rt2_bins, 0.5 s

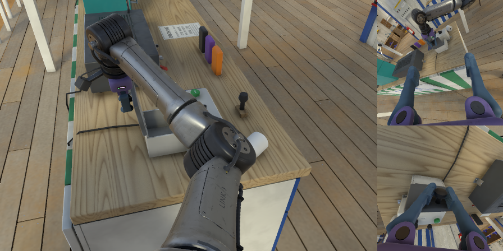R 651 -267 155, 27 -4 -96, 96 3 27, 19. L 481 85 334, 23 -89 -39, -93 -9 -34, 100. Camera -5 -265 623, 73 -19 -65, -25 -97 0

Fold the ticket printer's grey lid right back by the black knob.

0 128 131 127 124 128 128 132 128 128 128 128 128 128 0
